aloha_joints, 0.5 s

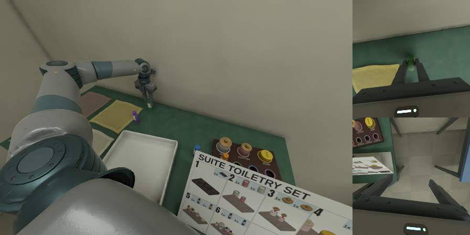R joints 20 129 -9 121 129 -83 18, 341 -495 374, 0 0 -100, 0 -100 0, 128. L joints 87 72 -98 88 -91 79 -152, 561 576 57, 0 0 -100, 20 -98 0, 29. Torso joints 676. Base. Head 34 46. Camera 120 46 602, 57 39 -72, 57 -82 0
[1.519, 1.260, -1.702, 1.543, -1.580, 1.387, -2.651, 0.23, 0.345, 2.253, -0.163, 2.103, 2.247, -1.454, 0.313, 1.00, 0.676, 0.000, 0.000, 0.000, 0.601, 0.800]

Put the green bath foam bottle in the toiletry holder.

[1.555, 1.268, -1.682, 1.560, -1.573, 1.441, -2.643, 0.19, 0.346, 2.253, -0.164, 2.104, 2.247, -1.454, 0.312, 1.00, 0.676, 0.000, 0.000, -0.001, 0.598, 0.800]
